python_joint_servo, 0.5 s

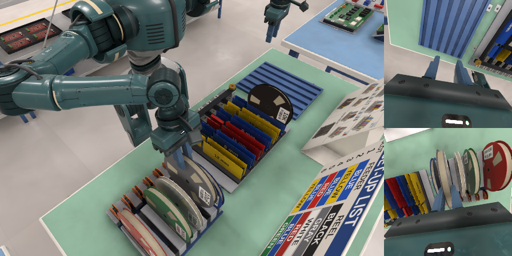R joints 108 62 -101 107 -90 83 -135, 483 -296 226, 24 0 -97, 0 -100 0, 15. L joints 105 87 -91 127 98 -101 47, 321 363 219, 1 1 -100, 11 -99 -1, 40. Torso joints 498. Base. Camera 734 -545 757, -44 48 -76, 73 68 1
right.servo_j([1.892, 1.080, -1.755, 1.871, -1.571, 1.447, -2.354])
right.gripper.move(0.015)
left.servo_j([1.833, 1.526, -1.591, 2.221, 1.713, -1.756, 0.813])
left.gripper.move(0.040)
torso.move(0.498)
base.move(0.000, 0.000, 0.000)

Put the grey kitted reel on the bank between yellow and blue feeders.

right.servo_j([2.095, 0.953, -1.665, 1.732, -1.393, 1.674, -2.361])
right.gripper.move(0.000)
left.servo_j([1.833, 1.528, -1.591, 2.221, 1.713, -1.756, 0.812])
